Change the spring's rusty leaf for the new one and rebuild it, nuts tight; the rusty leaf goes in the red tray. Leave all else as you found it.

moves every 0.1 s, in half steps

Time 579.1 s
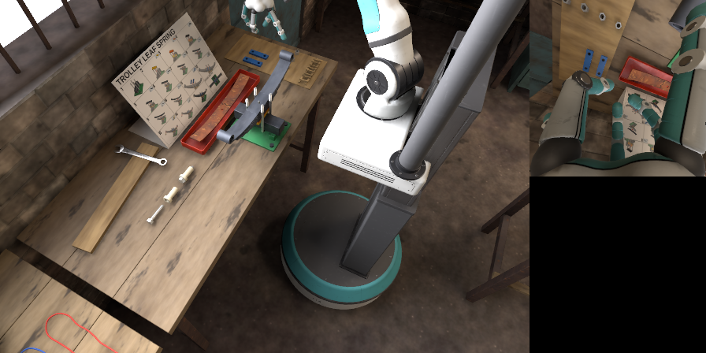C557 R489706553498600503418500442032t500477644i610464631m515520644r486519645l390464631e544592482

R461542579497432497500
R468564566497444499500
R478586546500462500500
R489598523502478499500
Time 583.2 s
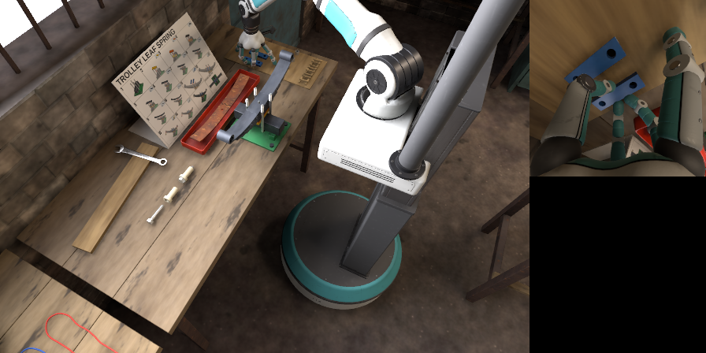C557 R481760570500600500454500411022t500481645i592470644m511516645r490516645l406470643e529635505

R501482497
R501480497i498500500r503490495l502500501
R501482497
R502488499
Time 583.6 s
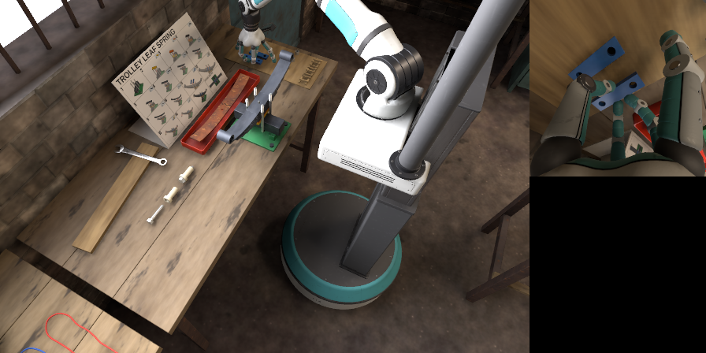C557 R481757569500600500454500411022t500481645i589471645m511515646r490516645l408470644e529632504

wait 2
R499496498
hold
Ri500501501m497489494
hold
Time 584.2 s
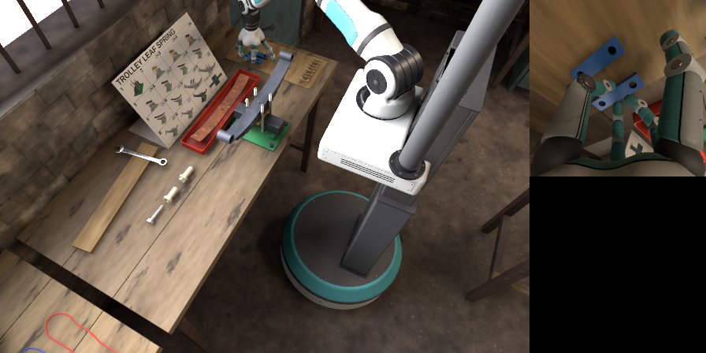C557 R481757570500600500454500411022t500481645i590471645m511515646r490516645l408470644e529632504

R501496497
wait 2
R501498497
Rm497489494r502490495
R501488497
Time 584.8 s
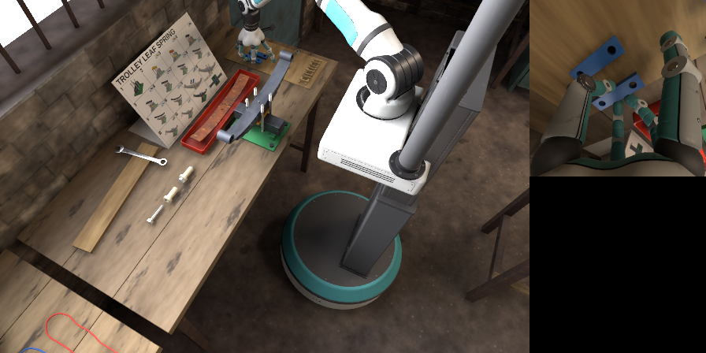C557 R481757569500600500454500411022t500481645i589471645m511515645r489515645l408470644e529632504

R501468497
R501442497
R502416499
R502396499m498489495r502491496
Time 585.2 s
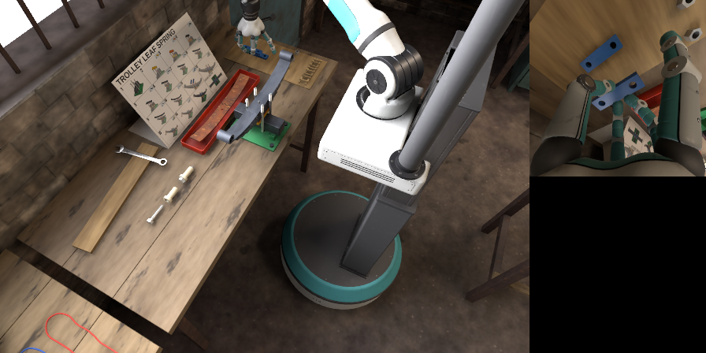C557 R481743569500600500454500411022t500480645i589471645m511515645r489515645l408470644e531624502

R501388497
R503386490500500500500
R504388480
R507400458
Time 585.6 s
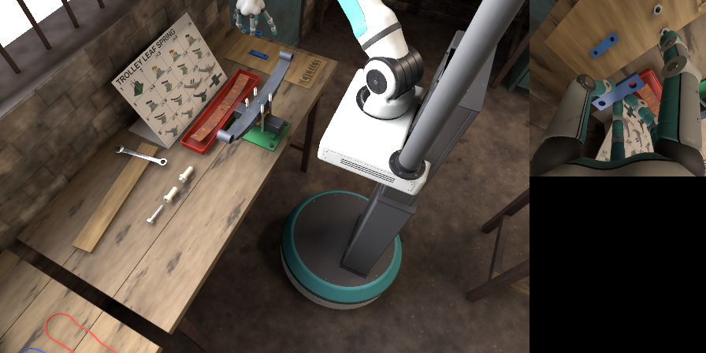C557 R482718566500600500454500411022t500480645i589471645m511515645r489515645l408470644e535609495

R512418430
R515442408
R517468395
R517486389
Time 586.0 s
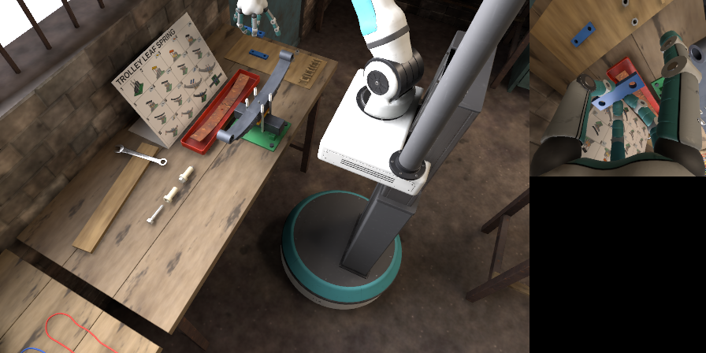C557 R485708546500600501454500411022t500480645i589471645m511515645r489515645l408470644e541593482

R517494389
R518498390
R520498390t500514493m499488495r501490496
R519498388
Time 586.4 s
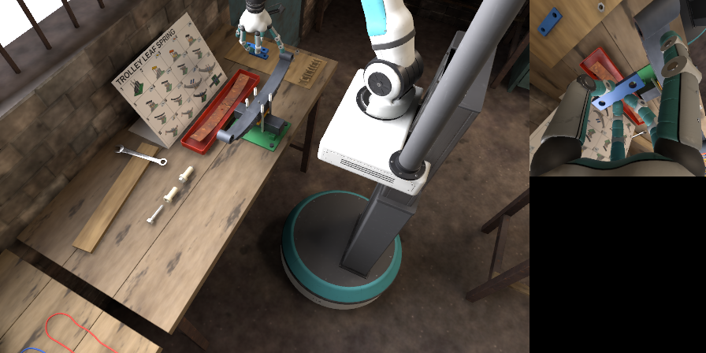C557 R488708521500600501454500411022t500480646i589471645m511515645r489515645l408470644e546583468

R519498388498502501500
R518498390
R518500390
R519508394
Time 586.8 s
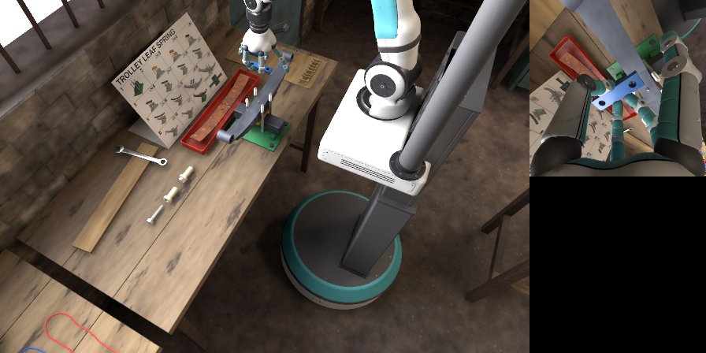C557 R491709497499600501453500411022t500480646i589471645m512514645r490515645l408470644e552576456

R518520403
R513530428
R508534461
R502526489
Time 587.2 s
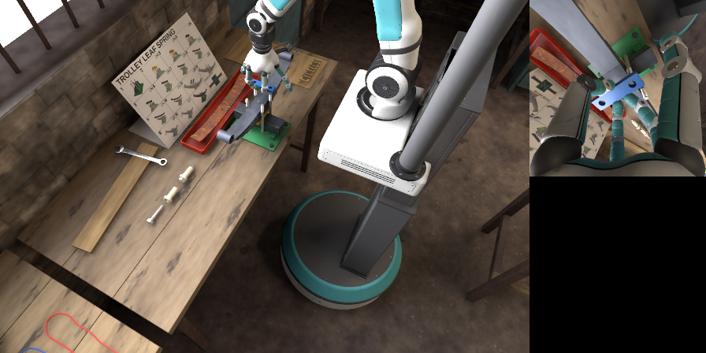C557 R493715483500600500453500411022t500480646i589471645m512514645r490515645l408470644e552575451

R502510499
R503500501500500500500
hold
Rt500515491m498490495r500491496
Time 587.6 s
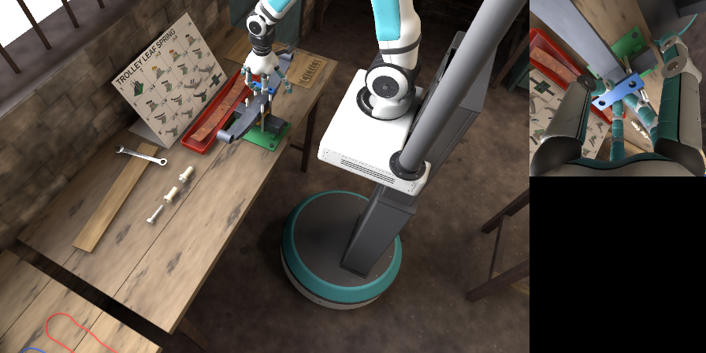C557 R493716483500600500453500411022t500480646i589471645m512514645r490515645l408470644e551576451

hold
hold
hold
hold
R505498502
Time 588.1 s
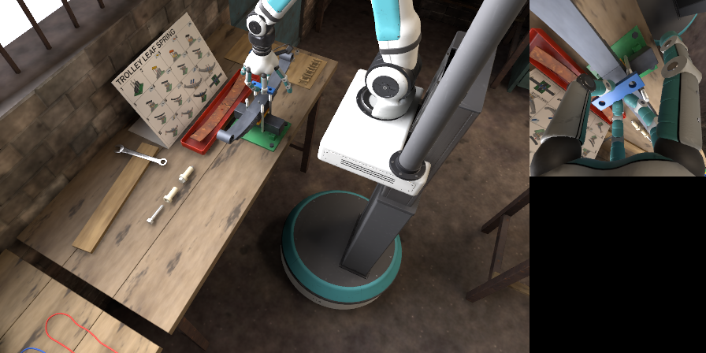C557 R493716483500600500453500411022t500480646i589471645m511514645r489515645l408470644e551576452

hold
hold
hold
R503502501
R503508501502502499500
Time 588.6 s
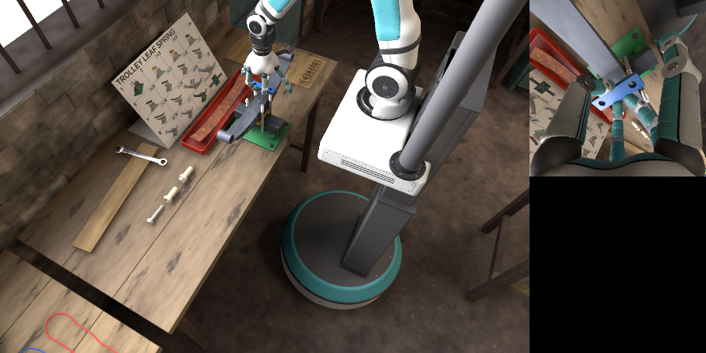C557 R493717484500600500453500411022t500480646i589471645m511514645r489515645l408470644e551576452

R503510501
R502510499502502499500
R502510499
R504510501
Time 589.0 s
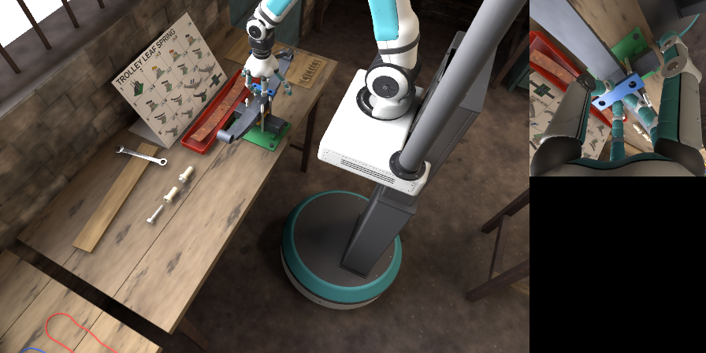C557 R493720484501600501452502412022t500480646i589471645m511514645r489515645l408470644e548577453

Rr499491497
hold
hold
R503508501
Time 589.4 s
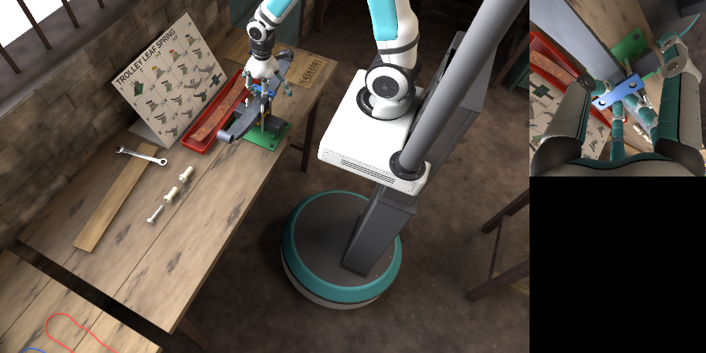C557 R493720484501600502452502412022t500480646i589471645m511515645r489515645l408470644e548577453

R503518501
R503520501
R503518501
R502516499
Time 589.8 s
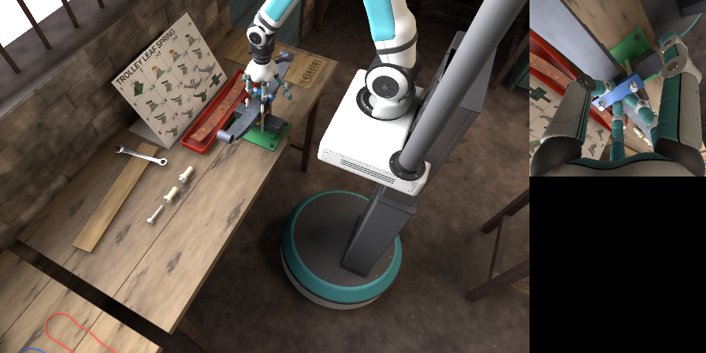C557 R493725484501600501452502412022t500480645i589471645m511515645r489515645l408470644e545579455

R502512499
hold
R504500501
hold
hold
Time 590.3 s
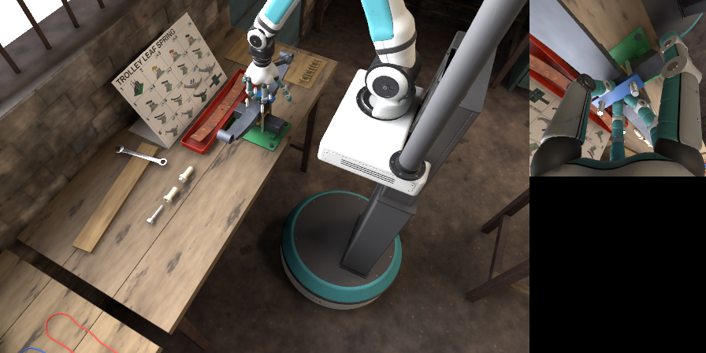C557 R493727484500600501452502412022t500480646i589471645m511515645r489515645l408470644e543580456

R503500501t500512494m499493497r501494497
R503500501500498500500t500504498m500497499r500498499
Rt500499500m500501500r499500500
R502500499500502500500r499500500
Rt500499500m501501500r499500500
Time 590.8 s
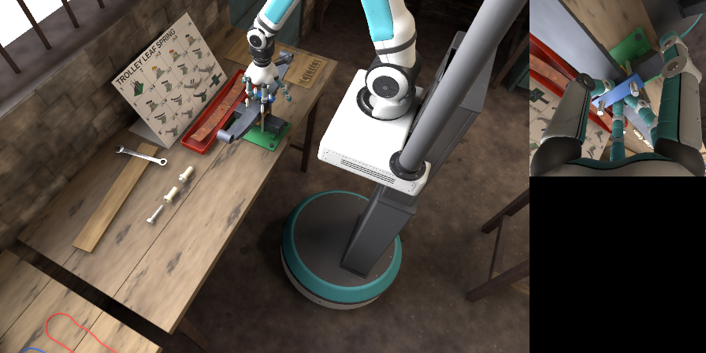C557 R493727484501600501452502412024t500479646i589471645m511516645r489516645l408470644e543580456

R503500501t500499500r499501500
Rt500497500m503502500r497503500
Rt500495500m504504500r496504500
Rt500495500m504504500r496504500
R503496501t500496500m503504500r496504500
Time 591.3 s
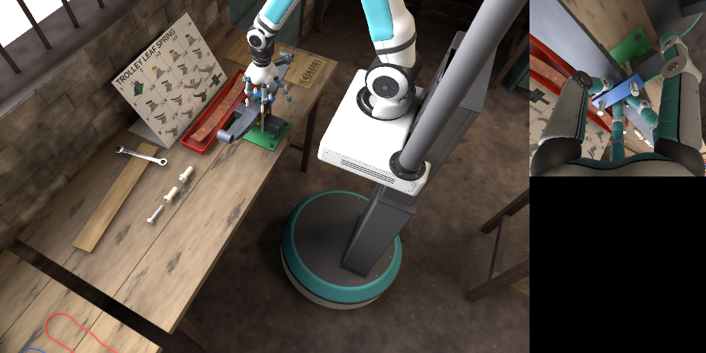C557 R493727484501600501452502412032t500475645i589471645m514519645r486519645l408470644e543580456

R504482501t500497500m502503501r497503501
R503464501t500499500i508497496r499501501l493498496
R502446506500506500500t500500501i513495492l488496492
R501436516498516501500i513495492m500501501r500500501l488496492
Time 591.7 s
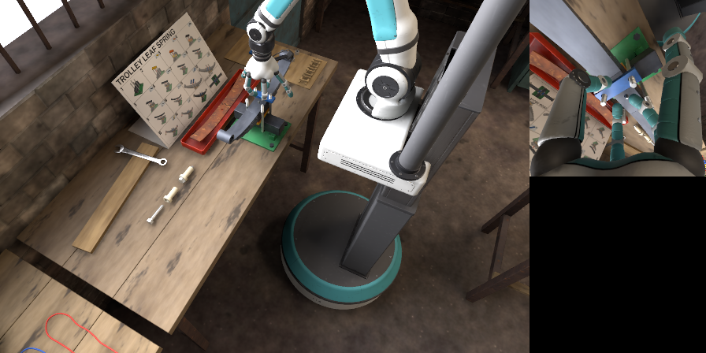C557 R493720484501600502450502413038t500472646i595469642m516521646r484522646l403468641e548577453

R499452553498546501500i512496492l489496492
R497476590500578500500i511496491l489497492
R496492605500594500500i509497492l492498493
R494496608500596500500
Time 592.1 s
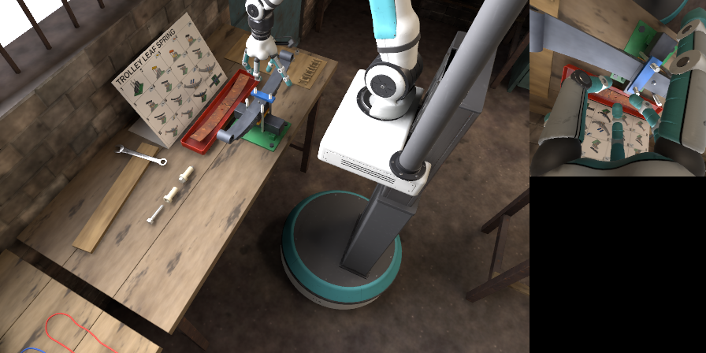C557 R492713501501600500414501449039t500473646i609464633m516522646r483522647l390464632e550578458

R496498605500596500500l497499497
R498498604500596500500r500501500
R498498604502594499500i501500499l496499496
R496498605502594499500l496499496
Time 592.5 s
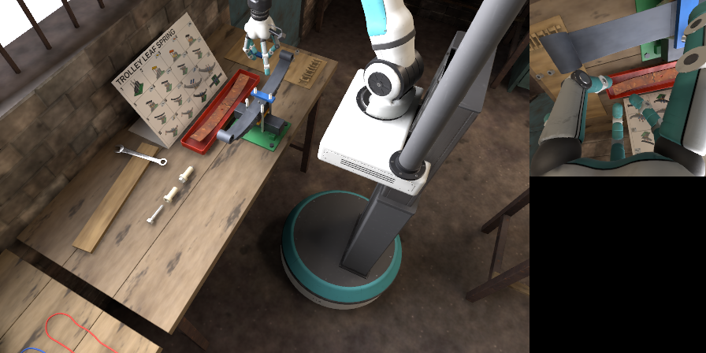C557 R491713524501600499402501520039t500473646i612463629m516522647r483522647l390464632e545584470

R495498603503596501500
R495498603503596501500l498499498
R495498603501596502500l498499498
R495500603501596502500
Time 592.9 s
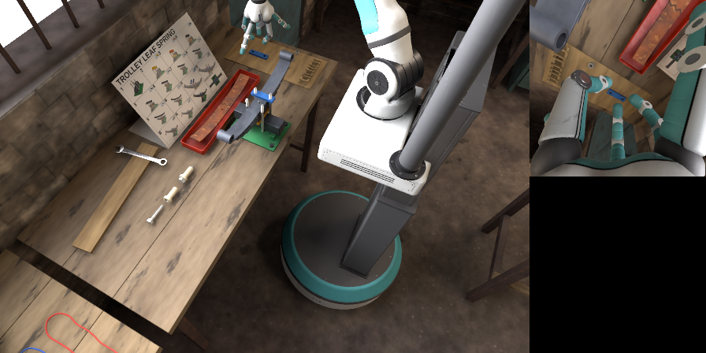C557 R490713547500600499441501581039t500473646i613463629m516522647r483523647l390464632e542593482

R498502604502596499500l497499497
R497506602502594499500
R495520597502590499500l497499497
R497538590503584501500
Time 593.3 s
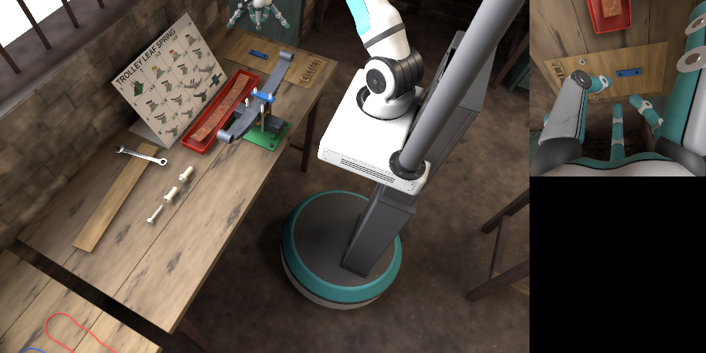C557 R489715570500600499509501600039t500473646i613463629m516522647r483523647l389464631e539606495

R497564571503566501500
R498584549502548499500
R498596526502528499500
R501600508503510501500
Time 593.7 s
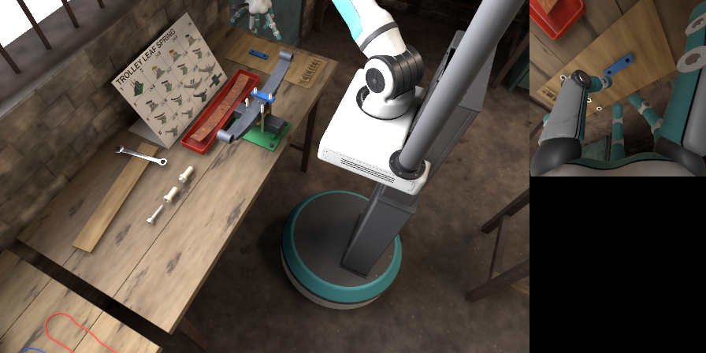C557 R488733583501600499546501589039t500473646i613463629m516522647r483523647l389464631e536624505

R502596499
R501586497
R501564496
R499540496
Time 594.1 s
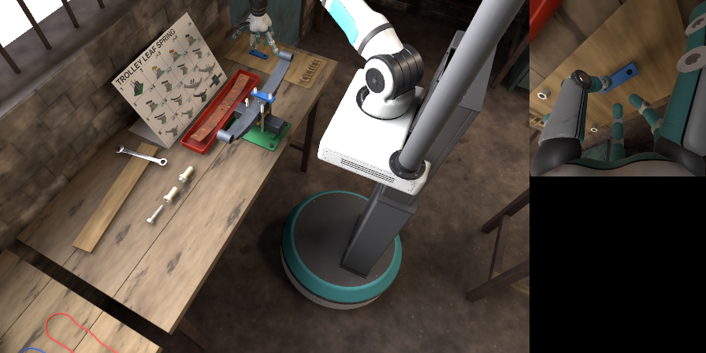C557 R488752583500600499547500588039t500473646i613463629m516522647r483523647l389464631e534636509

R501518496
hold
hold
hold
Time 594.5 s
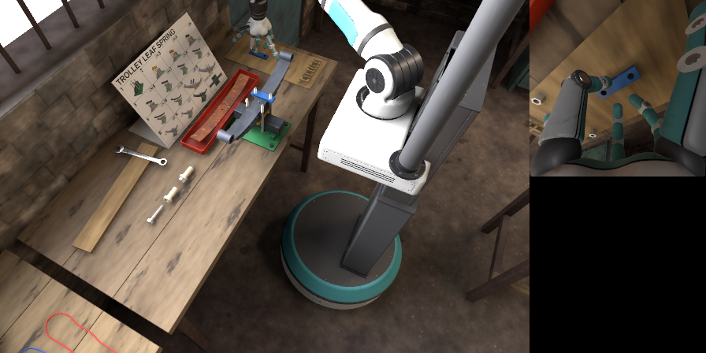C557 R488754583500600500546500589039t500473646i613463629m516522647r483523647l389464631e534637509

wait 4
R499496496
hold
R501498497
hold
R501500497
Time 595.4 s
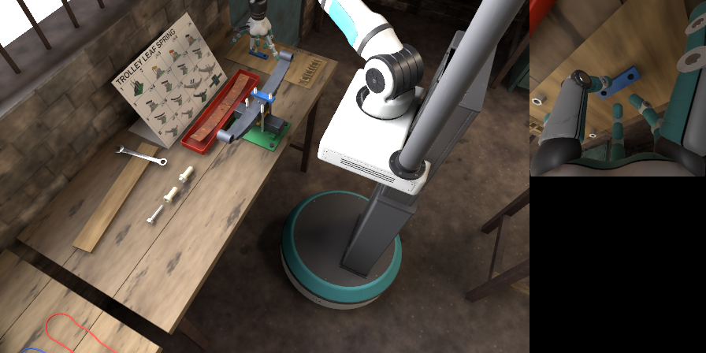C557 R488754583500600500546500589039t500473646i613463629m516522647r483523647l389464631e534637509

R501508497
R503516497
R504520499
R502518499
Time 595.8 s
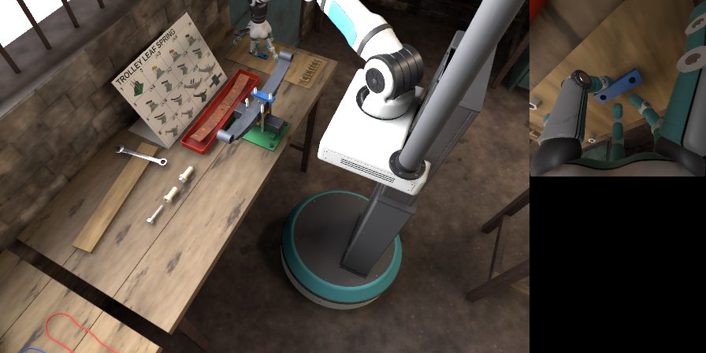C557 R488758583500600500546500589039t500473646i613463629m516522647r483523647l389464631e534639510

R501516497
R501512497
R501506497
hold
hold
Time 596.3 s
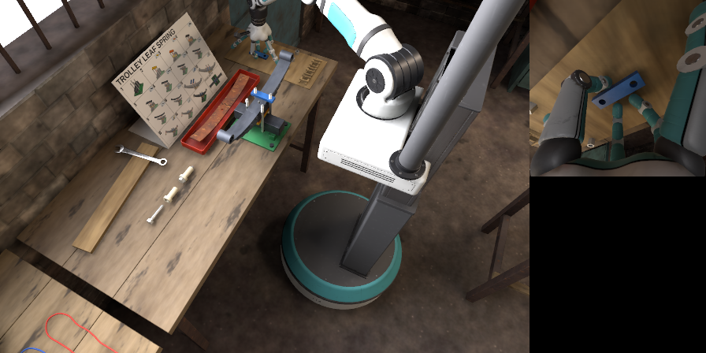C557 R488761582500600500546500589039t500473646i613463629m516522646r483523646l389464631e533642510

hold
Rt500501500m499499500r501499500l498499498
Rt500505500m497496500r503496500
Rt500508500m495493500r505493500
Rt500511500m494491500r506491500
Rt500502499m499498499r502498499
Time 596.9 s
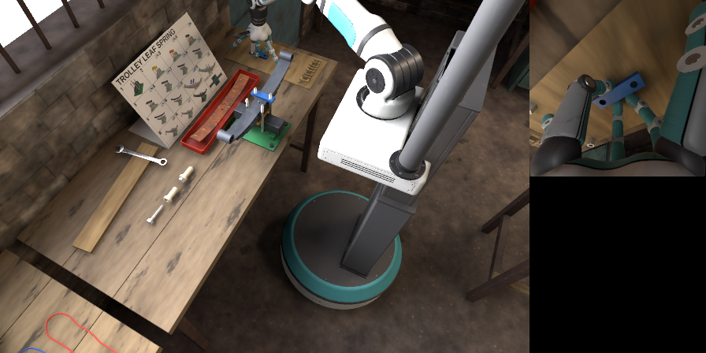C557 R488760582500600500546500589025t500480647i613463629m512517647r488517647l388463630e533642510

Rt500506496i498501502m497495497r503496497l502501502
Rt500511492i495501504m494491493r505492494l505502504
Rt500513492i494502505r506491494l508503507
Rt500513493i494502505m493490494r506491495l508503506
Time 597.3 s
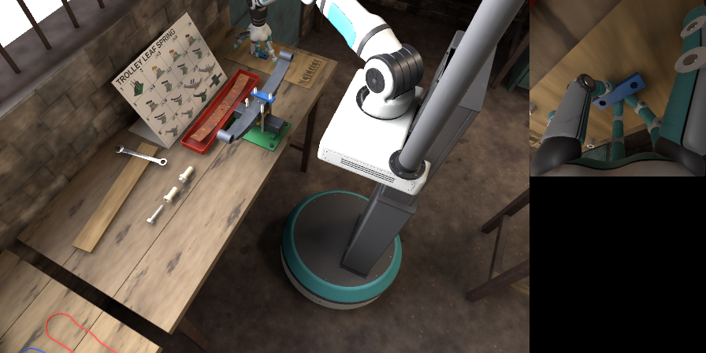C557 R488761582500600500546500589023t500481645i608465633m511516645r489516645l395466636e533642510

Ri494502505m494490495l505502504
Rt500512494i494502505r505491495l502501502
Ri494502504m495490495
Ri494502504l500499500
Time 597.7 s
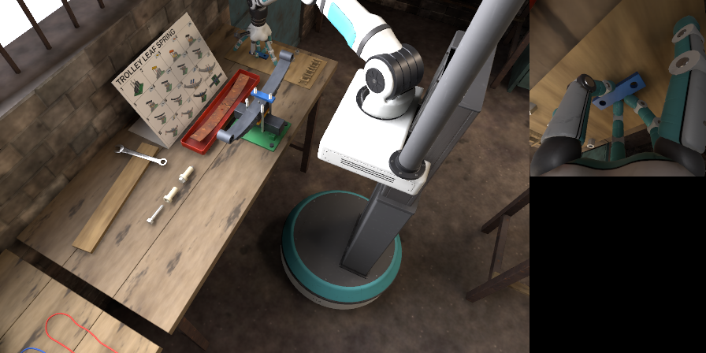C557 R488761582500600500546500589022t500481645i601467638m510516645r490516645l400468640e533642510

Ri494502504r504491496
Ri493502504l501500500
Ri493502504
R502496499i493502504m496490494
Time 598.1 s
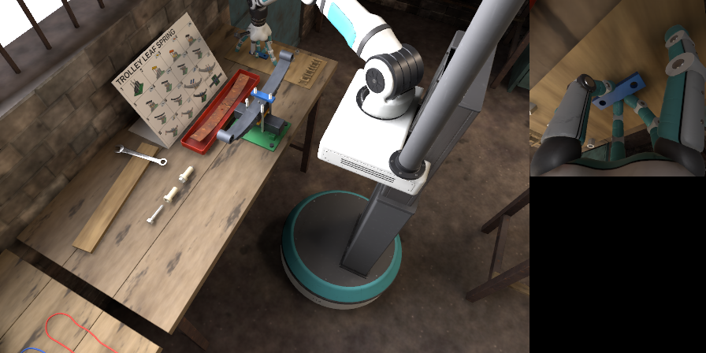C557 R488761582500600500546500589022t500481645i594469643m510516645r489516645l404469642e533642510

R502490499
R501482497
R499478498
R499480498
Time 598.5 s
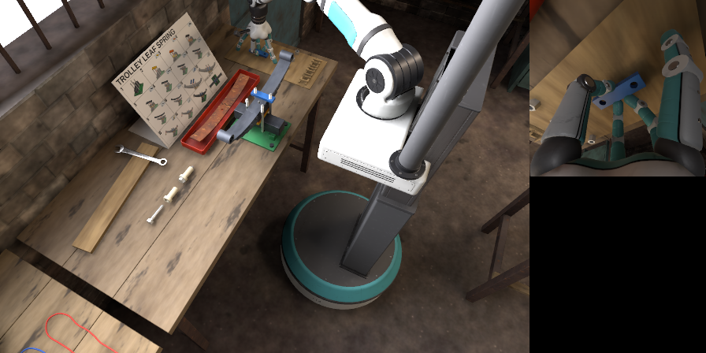C557 R488758583500600500546500589022t500481645i590471645m510515645r490516645l405469643e534640510

R501486497
Rt500513493i499501500m497490495r503491495
hold
hold
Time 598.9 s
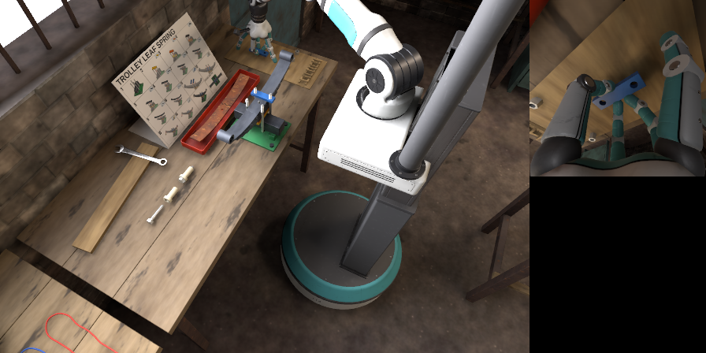C557 R488757582500600500546500589022t500481646i589471645m511515645r490515645l405469643e534639509

R501478497
R501454497
R502426499
R501406497
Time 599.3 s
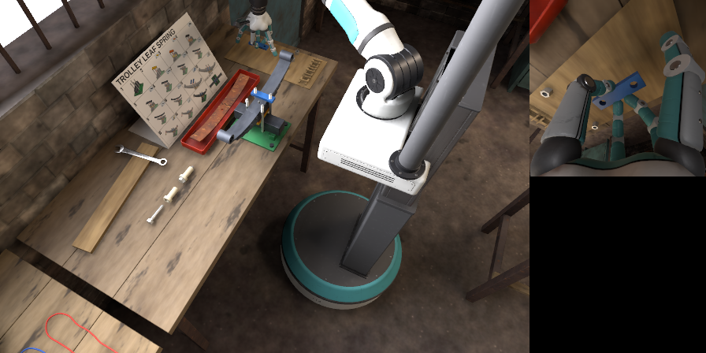C557 R488746583500600500546500589022t500481646i589472645m511515645r490515645l405469643e535633508

R501390497m497490495r502491495
R501386496
R501388485
R500394470
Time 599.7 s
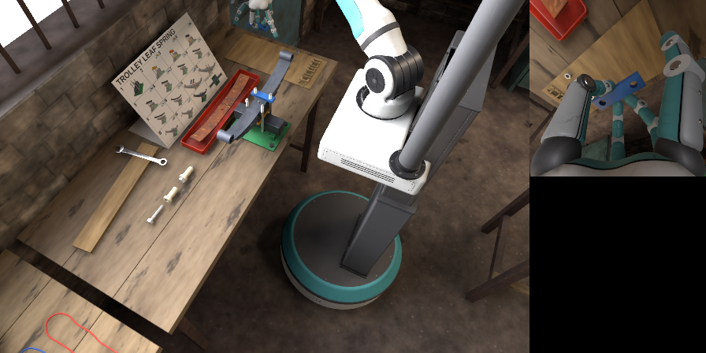C557 R488722581500600500546500589022t500480646i589472645m511515645r489515645l405469643e537618503

R500408443
R502428419
R502454400
R501476390m498489495r501491496
